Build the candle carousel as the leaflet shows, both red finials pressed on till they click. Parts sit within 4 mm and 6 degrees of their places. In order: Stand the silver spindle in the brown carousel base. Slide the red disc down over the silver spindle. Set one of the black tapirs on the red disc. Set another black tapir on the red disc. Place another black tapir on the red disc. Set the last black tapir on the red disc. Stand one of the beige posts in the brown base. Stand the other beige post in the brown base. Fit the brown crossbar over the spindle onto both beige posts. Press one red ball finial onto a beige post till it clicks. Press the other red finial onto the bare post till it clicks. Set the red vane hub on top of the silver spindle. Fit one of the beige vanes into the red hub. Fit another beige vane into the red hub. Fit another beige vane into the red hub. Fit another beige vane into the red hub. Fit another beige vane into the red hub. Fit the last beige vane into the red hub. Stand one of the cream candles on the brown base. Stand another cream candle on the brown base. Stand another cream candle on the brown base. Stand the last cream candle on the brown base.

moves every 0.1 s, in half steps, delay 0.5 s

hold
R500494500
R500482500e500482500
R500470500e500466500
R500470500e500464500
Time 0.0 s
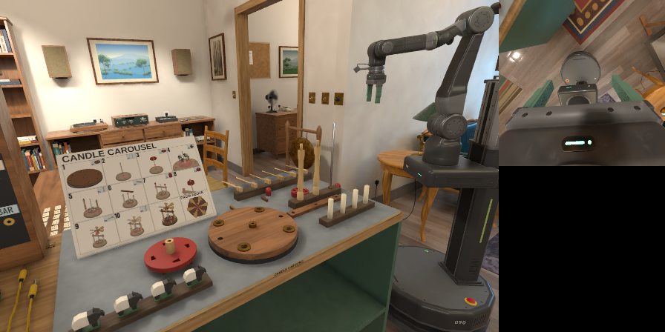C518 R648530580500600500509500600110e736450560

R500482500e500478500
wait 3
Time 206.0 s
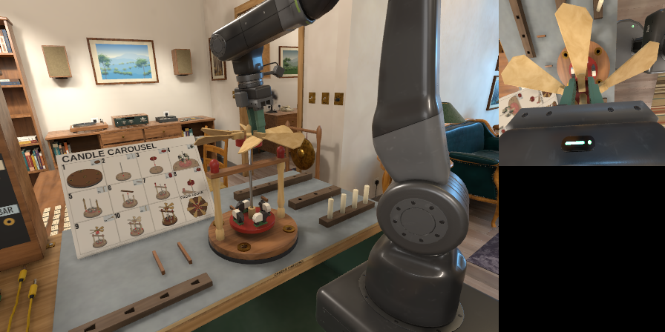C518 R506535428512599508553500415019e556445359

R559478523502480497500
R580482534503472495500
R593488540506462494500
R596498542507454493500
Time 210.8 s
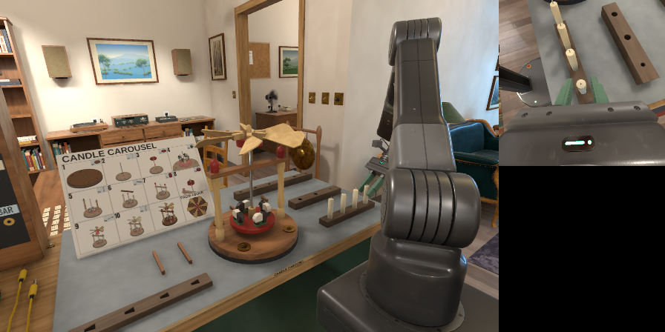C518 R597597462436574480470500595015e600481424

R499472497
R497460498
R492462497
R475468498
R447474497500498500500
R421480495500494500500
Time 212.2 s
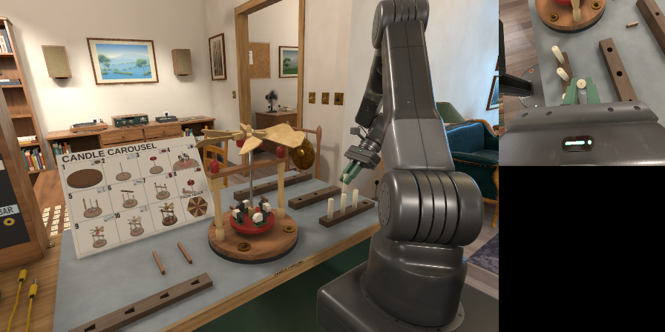C518 R572585460439574474461500592015e582470418

R402502478500462500500
R402500478500464500500
R402498478500468500500
R401498480499476502500
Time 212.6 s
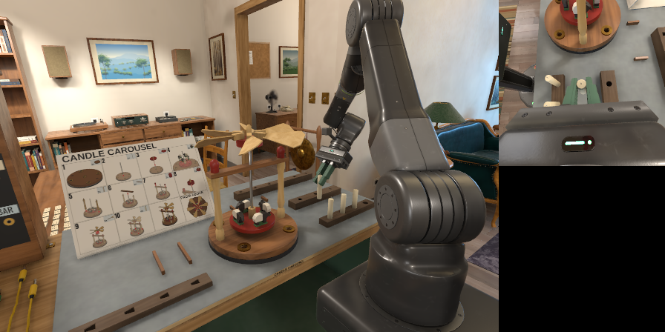C518 R549584456447575459439500579015e567470419

R400498482499482502500
R411498484502486501500
R431502485502492501500
R458502488
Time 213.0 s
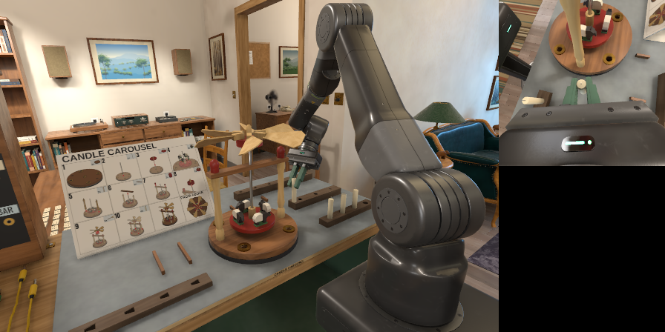C518 R528585452461575446419500558015e550473419

R484500495500500500500
R498498499
hold
hold
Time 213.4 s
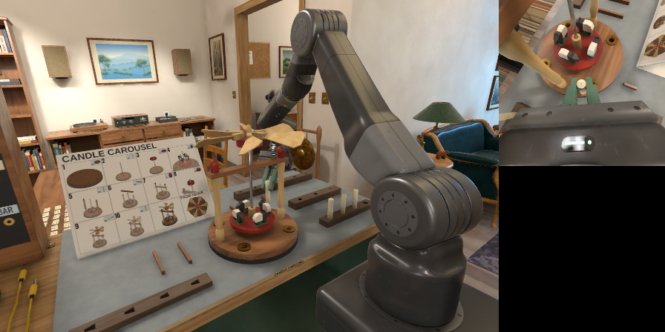C518 R507585449469575441412500547015e539475418

R502504501
R502508501499500502500
R502510501
R503510499
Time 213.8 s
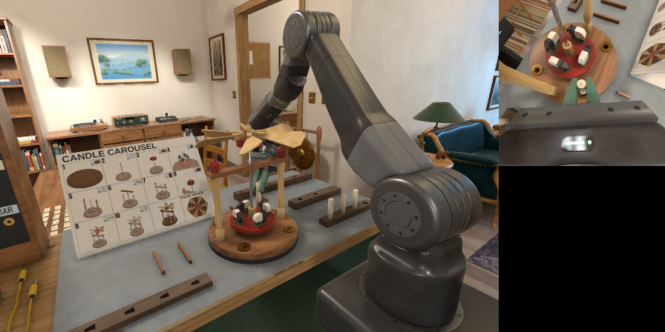C518 R503585448469575441411500546015e537476417

R501512498
R501512498
R501514498
R501518498
R501520498
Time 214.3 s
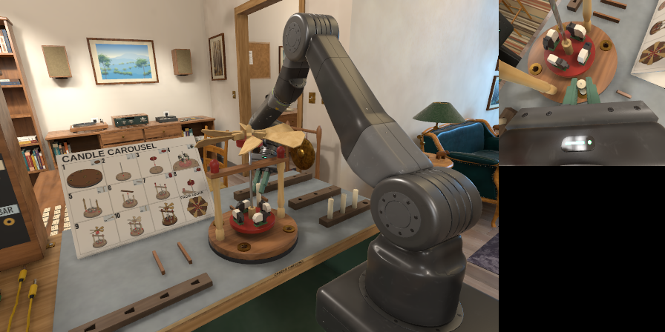C518 R504587448469574440411500546015e537477419

R501520498
R499512497
hold
hold
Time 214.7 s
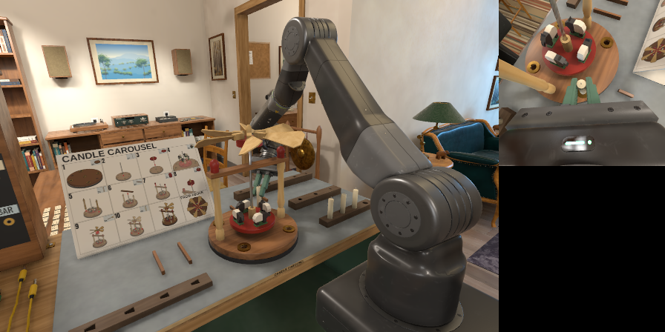C518 R504590448469574440411500546015e536479421

R501500498502500501516
hold
hold
hold
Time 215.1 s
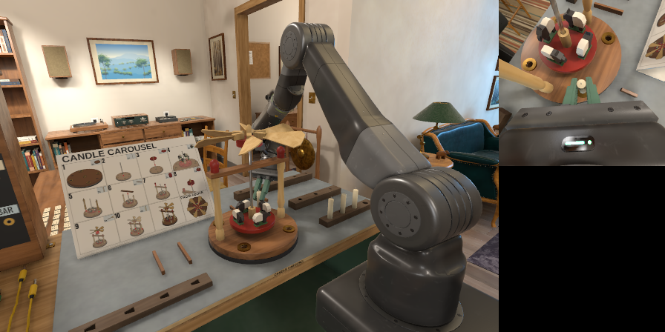C518 R504594448469574440411500546015e536481422

R499498497
hold
R504490505
R512474519
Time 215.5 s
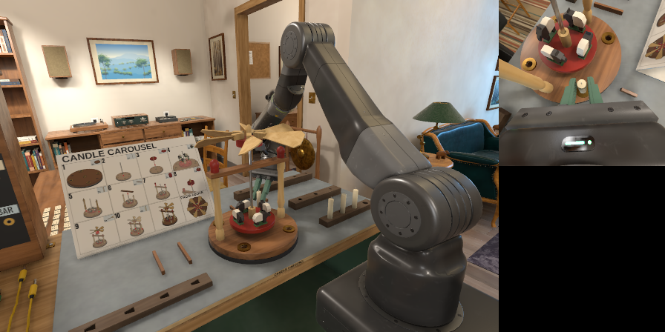C518 R504594448468574441411499546030e536481422

R519464526
R528464523
R545472514500502500500
R569480503498504499500
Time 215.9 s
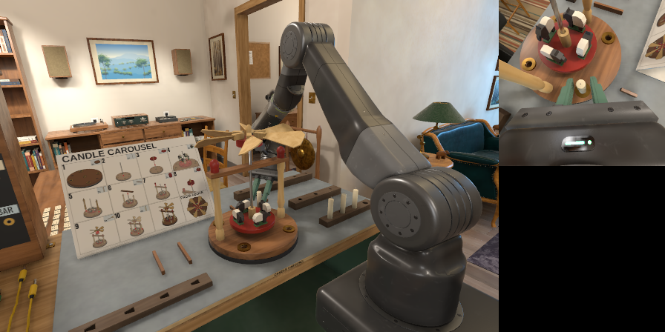C518 R504593449468574441411499546031e536480422

R587486494500508500500
R594490486500512500500
R596492483500516500503
R596494483501518498500
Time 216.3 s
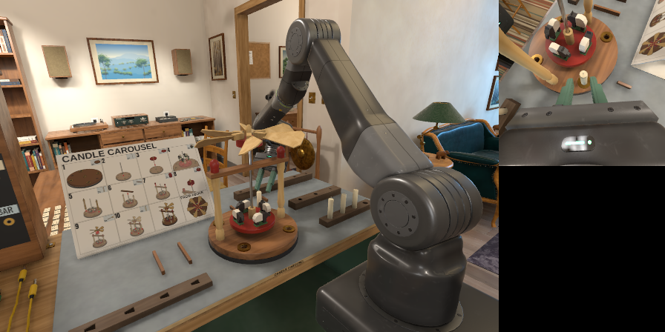C518 R510586454468574441412499547031e541478421

R596496480501518498500
R595498477500518500500
R593502476498514499500
R590508474498510499500
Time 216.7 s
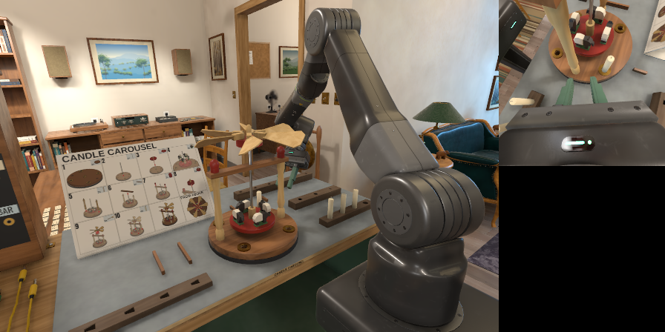C518 R530584452463574444416499555031e553473420

R577512475
R558514475501502498500
R533512481
hold
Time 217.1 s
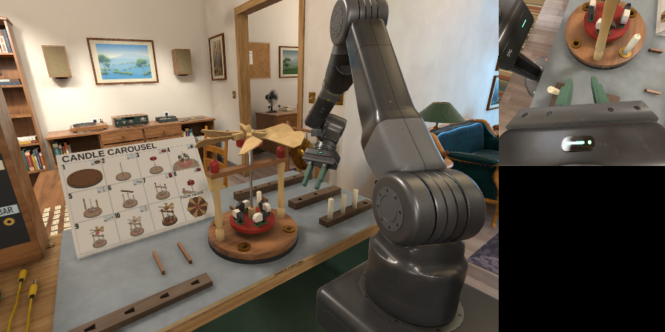C518 R552584448456574449424499565034e567469418

hold
R498498499
hold
hold
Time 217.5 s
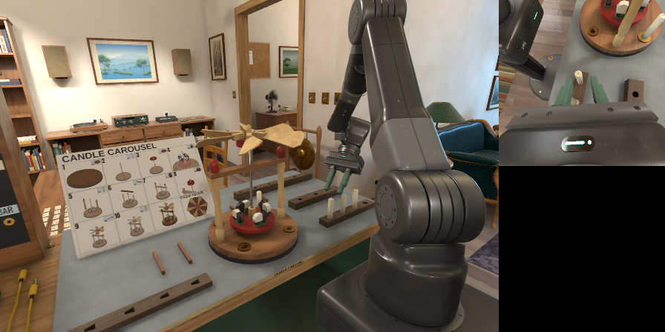C518 R565587443454574451426500568034e574469418

hold
R498498496
hold
hold
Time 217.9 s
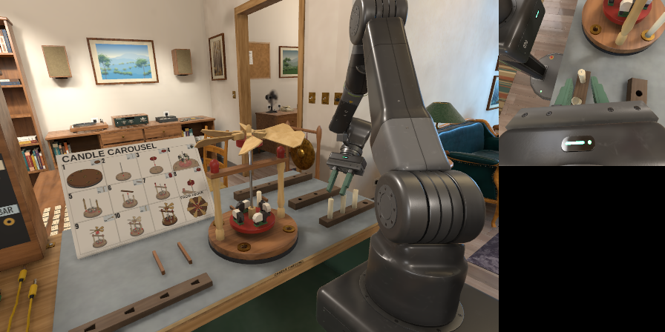C518 R565587443455574451426500567034e574469418

hold
R490514486
R482530477
R478536472
R478534474
R482526479
R488516485500500500466
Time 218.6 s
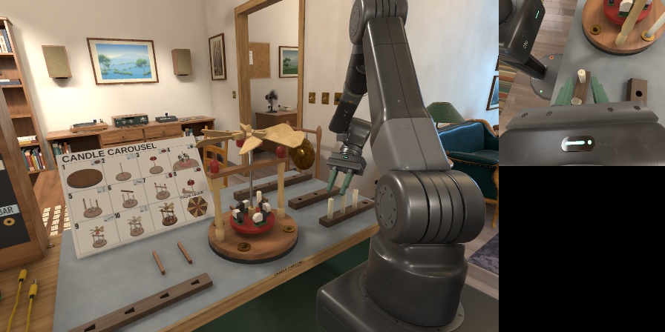C518 R564588442455574451426500567034e574469418

R494508491
hold
hold
hold
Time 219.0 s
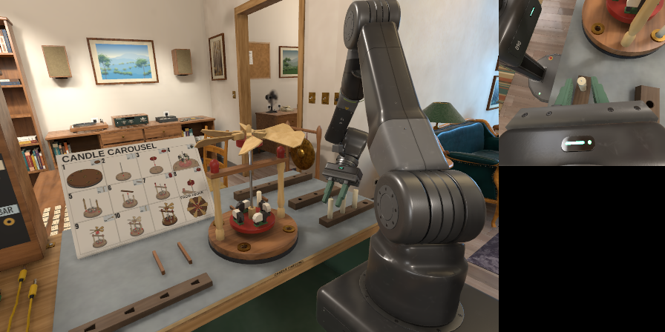C518 R560595437455574451426500567034e571471421

hold
R499496497
R499480497
R499464497
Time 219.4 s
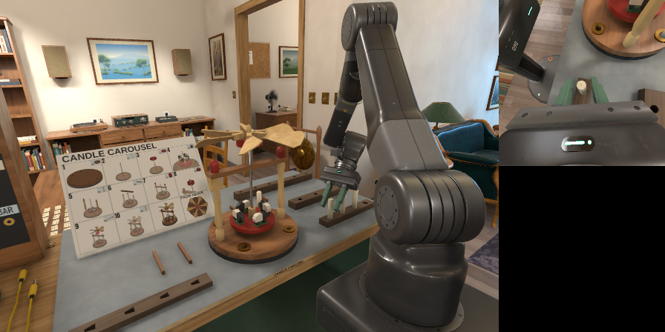C518 R559597436455574450426500567015e571472421

R499458494
R493460493500504500500
R471460482500512500500
R450462471500522500500
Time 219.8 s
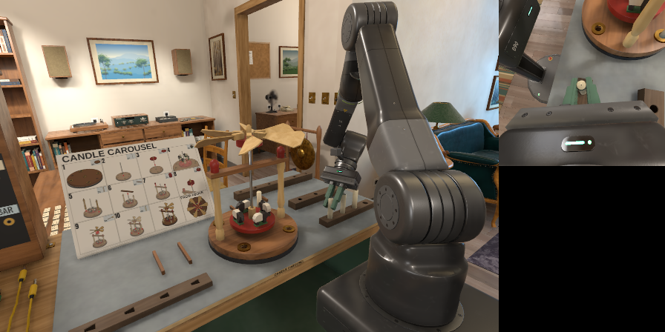C518 R559595437455574450426500567014e571471420

R434470463500538500500
R426482460500550500500
R426494463502556501500
R429502467502556501500
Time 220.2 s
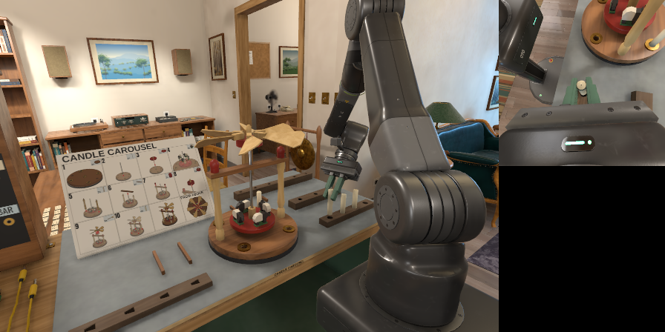C518 R556586435453574452429500570014e570465413

R426508463499554502500
R425514462499550502500
R439514466500536500500
R457508470500520500500
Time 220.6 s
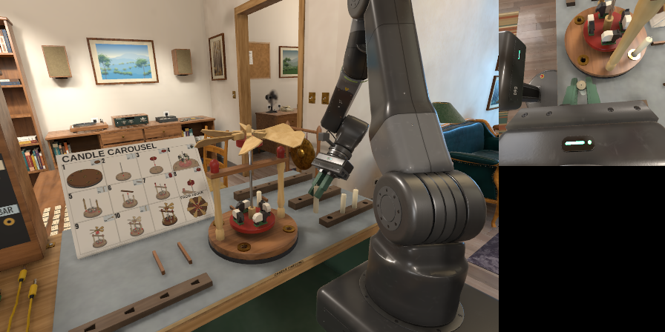C518 R541582427440575472457500590014e567456399

R477504483500508500500
hold
hold
hold
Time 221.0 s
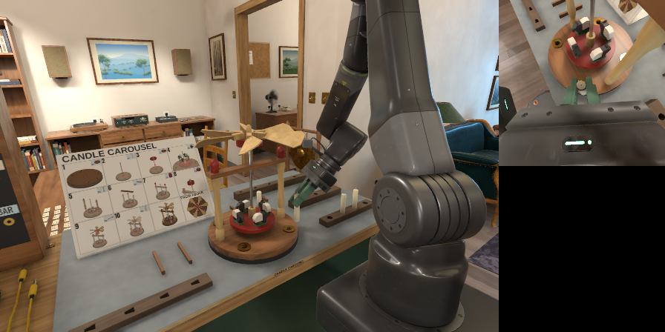C518 R526585420433574494491500600014e563453391

hold
hold
R499504502502500501500
R499508502
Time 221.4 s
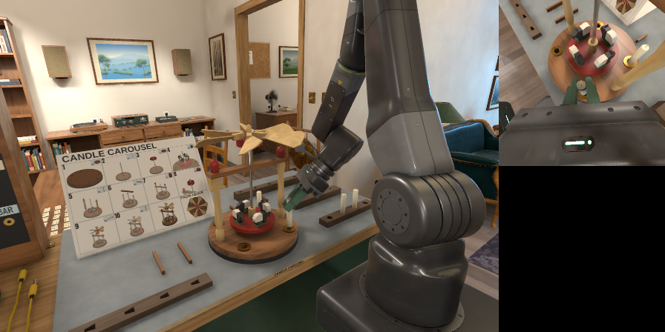C518 R523585418433574496495500600014e561452390

R499510502502500501500
R500510500
R498510499
R499512497
R501516498
R500518500
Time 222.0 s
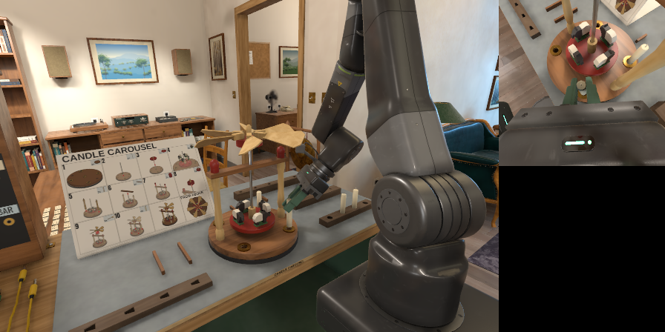C518 R523587418433574497495499600014e561453393

R500520500
R500518500
R500510500
R501504498
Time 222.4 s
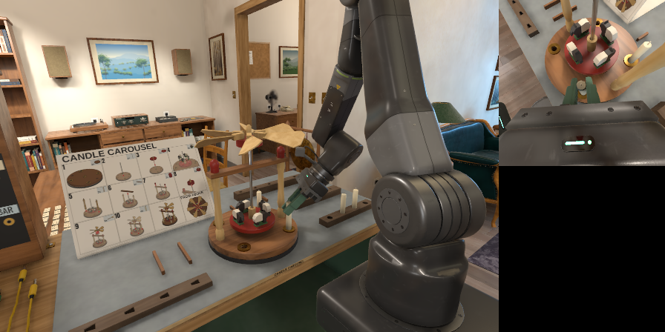C518 R523589418433574497495499600014e561455397

hold
hold
R501502498500500500516
hold
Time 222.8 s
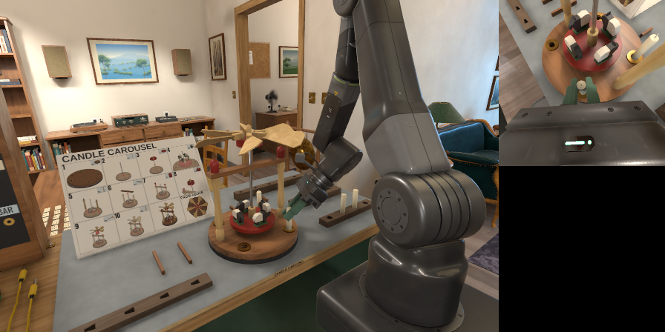C518 R522594418433574497495499600014e560458401

hold
hold
R498500499
hold
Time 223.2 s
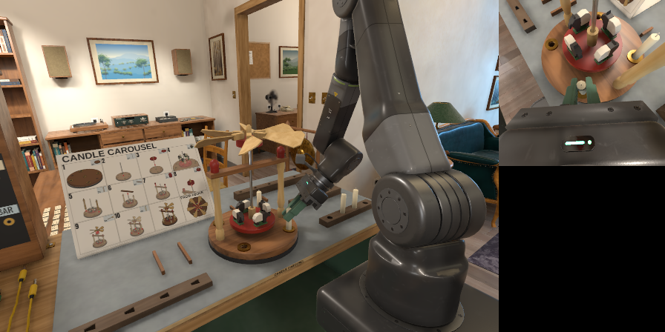C518 R523594418432573497495499600014e560458401

R503496499
R517482499
R533466500
R544460505
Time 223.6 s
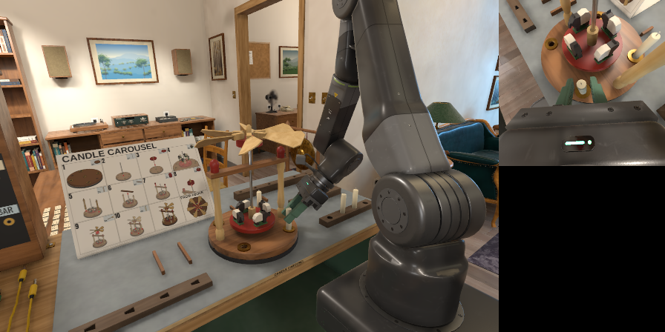C518 R522594418432573497495499600030e560458402

R552462514
R566466530
R579472540499500502500
R584480546500500504500
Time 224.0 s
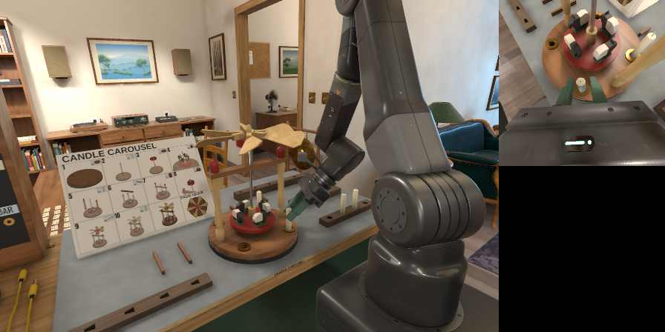C518 R526590419432573497495499600030e563455397

R585484549500500504503
R584488551500500504500
R584492551500500504500
R584496551500502504500
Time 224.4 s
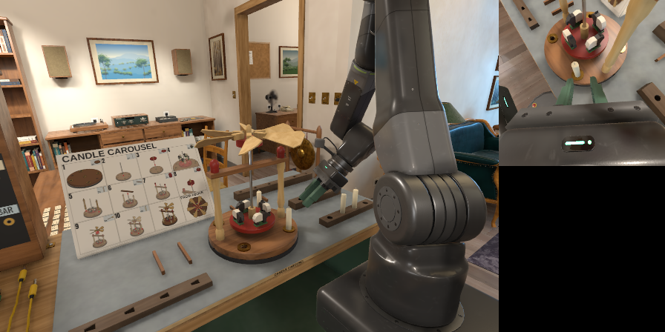C518 R541583425432573497495499600030e571452392

R584498551500502504500
R584502551501500506500
R583508548
R583514545501500503500
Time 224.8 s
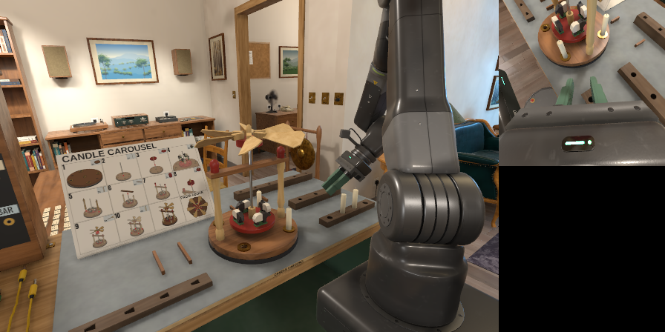C518 R560580436429570497495500600030e582456398

R576520541
R557528529
R534530517
R515518507
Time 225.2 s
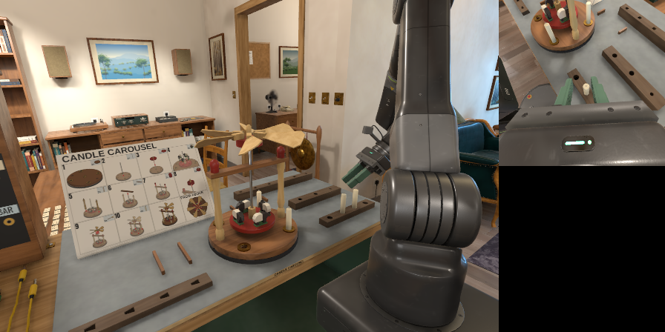C518 R579580448426568497495499600033e593463406

R504506500
hold
hold
R484512499
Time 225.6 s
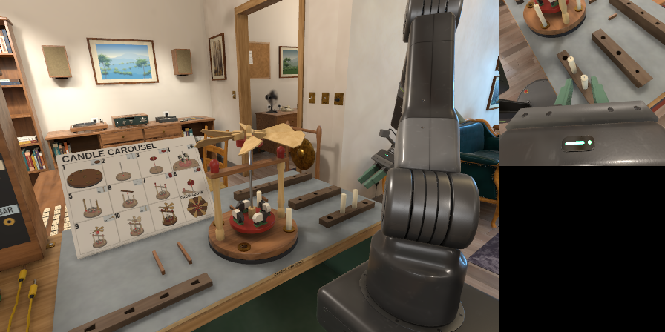C518 R592586454426567497495499600033e602471413

R467528500
R461534499497500501500
R464532496
R472522496
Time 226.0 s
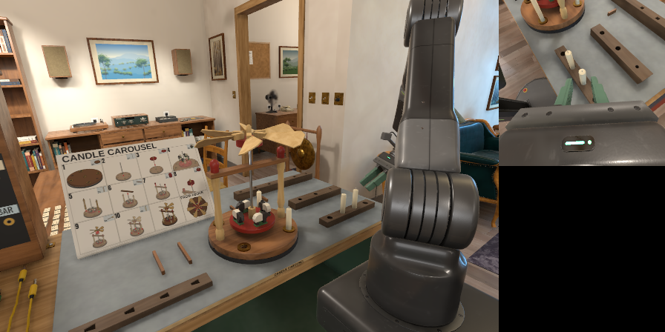C518 R593587455426567497495499600033e602471413

R481514497501500498466
hold
R497502498
hold
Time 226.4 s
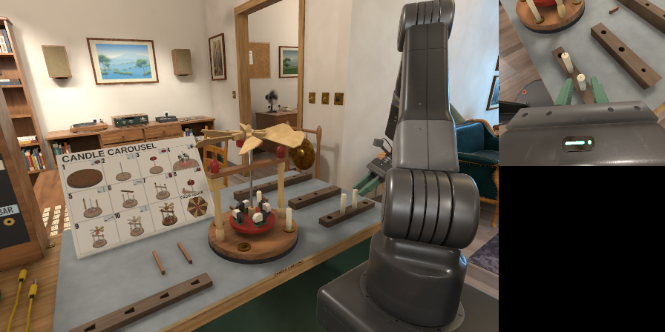C518 R586594455426567496495501600033e600474418

hold
hold
R499496497
R499480497
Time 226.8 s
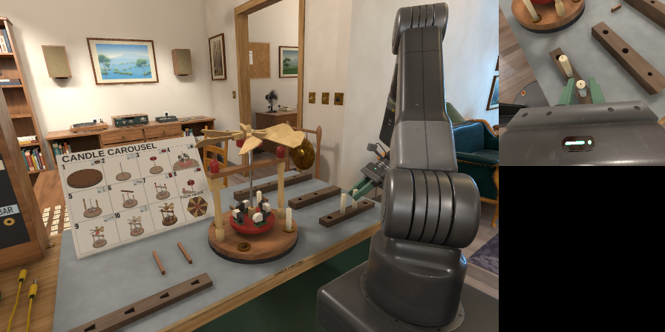C518 R583596455426567496495500600015e599475419

R498462499
R497448501
R493438503
R480424513
R466412524
R457408530
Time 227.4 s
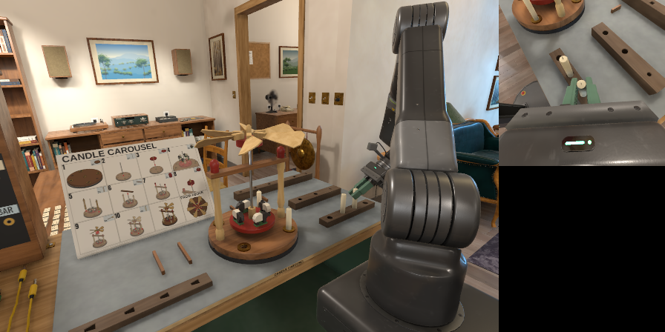C518 R583593455426567496495500600015e598472416

R455408530
R452408531501500503500
R449410532
R446414532500506500500
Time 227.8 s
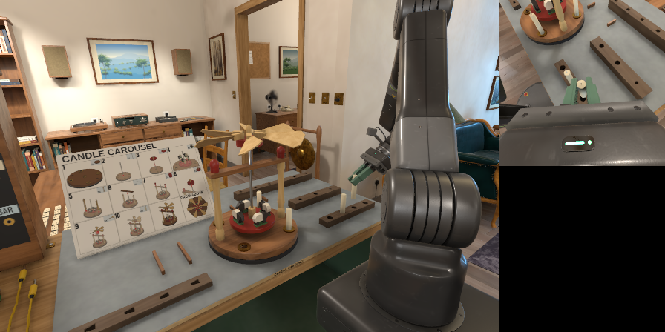C518 R580578457426568496495500600015e592464408

R442416532500510500500
R439416532502512501500
R437416531502514501500
R436418530502518501500
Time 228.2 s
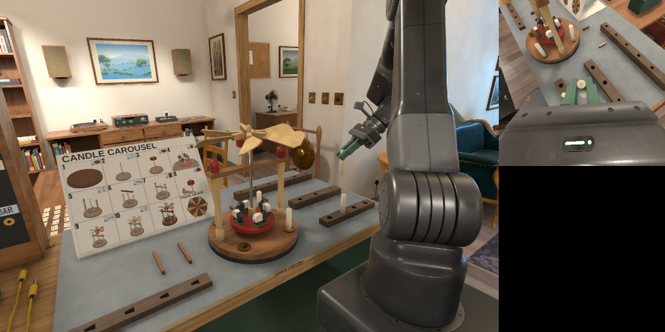C518 R570558465426567496495500600015e584457400

R433420531500520500500
R430422529499520502500
R426426527501522503500
R425428526502526501500
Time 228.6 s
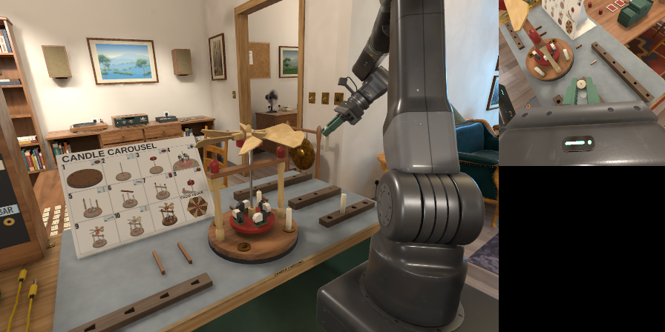C518 R557540472426567502503500600015e577453392

R421430523500530500500
R419434520500534500500
R416440517502538501500
R413446514503540499500
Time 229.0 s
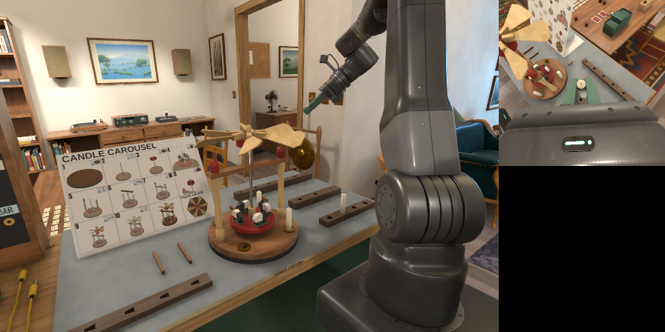C518 R542523480427567513518501598015e571449384

R411454510501544498500
R407464505500548500500
R405474497500550500500
R409486490502552501500
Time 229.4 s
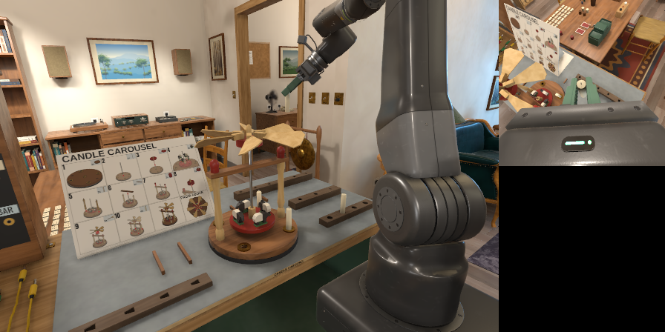C518 R525508485432567530540501591015e566447375

R415496484502550501500
R421508478502550501500
R427520473502552501500
R432530466501552503500
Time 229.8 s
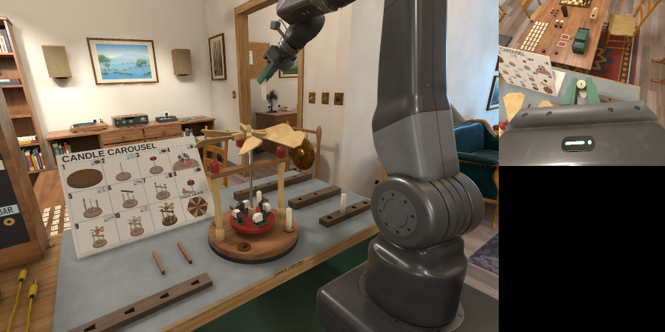C518 R505499487447568551569500573015e560445368

R433540460501556503500
R437552453502558501500
R445560449502556501500
R453566447500554500500
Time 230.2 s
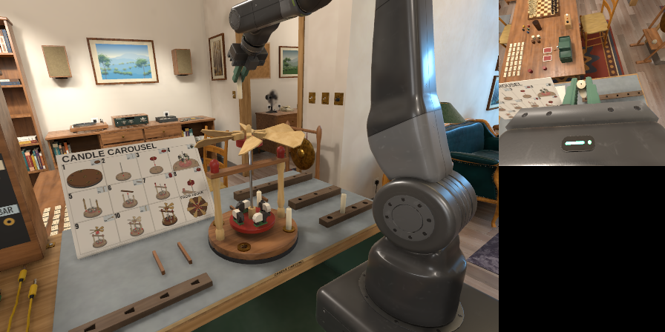C518 R486499484470568567591499541015e551447368

R460572444500552500500
R465578443500550500500
R474580441499546502500
R479584439499542502500
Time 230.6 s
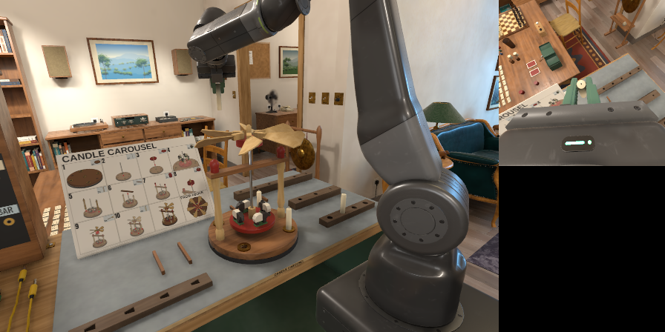C518 R471510474500567574600500501015e535452371

R484586440500540500500
R487588442500536500500
R493590444500532500500
R502590444499530502500
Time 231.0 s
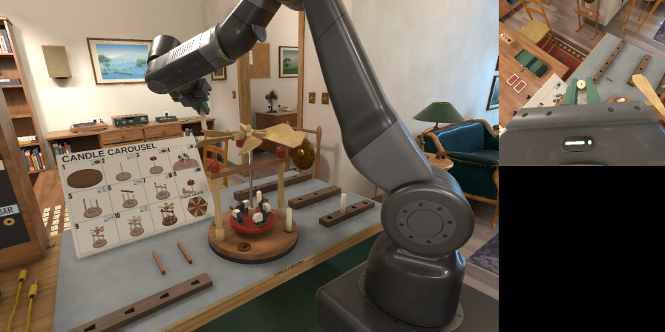C518 R461526462528567569593500463015e516462374

R508592446499526502500
R516592449500524500500
R526592452500522500500
R540588459499518502500
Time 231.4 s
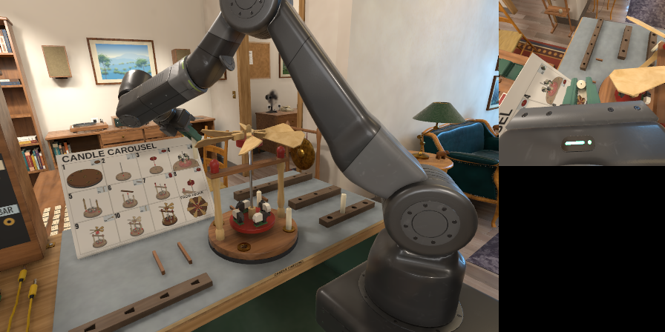C518 R457546449547567558578500438015e502472374

R558582468499516502500
R564566481499514502500
R558542494500510500500
R543520499
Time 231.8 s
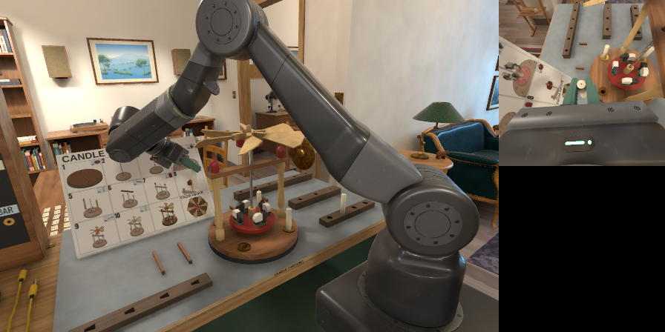C518 R459567437557566548564500423015e493480373

R522506500
hold
hold
hold
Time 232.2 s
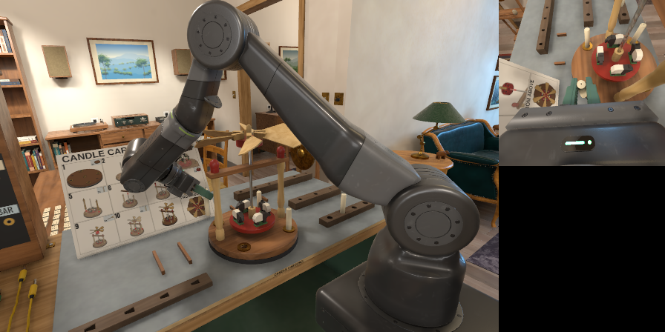C518 R471583432562567541555500417015e492481374

hold
R504498500
R506498502
hold
hold
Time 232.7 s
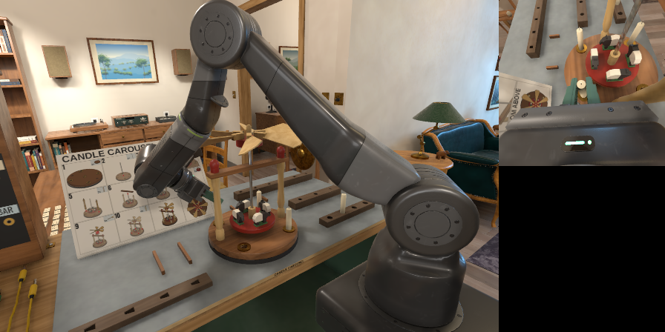C518 R475585432563567541554500416015e493481375

hold
R503504499499500502500
R504510498
R504512498
R504512498
